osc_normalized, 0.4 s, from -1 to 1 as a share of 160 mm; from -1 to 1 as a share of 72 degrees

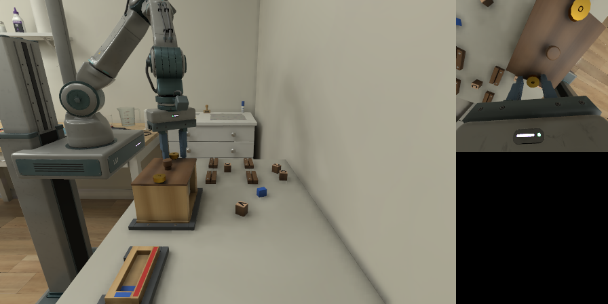R 420 -231 118, -1 1 -100, -82 -57 0, 37. Base. Camera 564 -782 316, -1 95 -32, 100 1 1

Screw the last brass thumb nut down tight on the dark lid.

[0.001, -0.006, 0.008, 0.001, -0.008, 0.675, 0.33, 0.000, 0.000, 0.000]
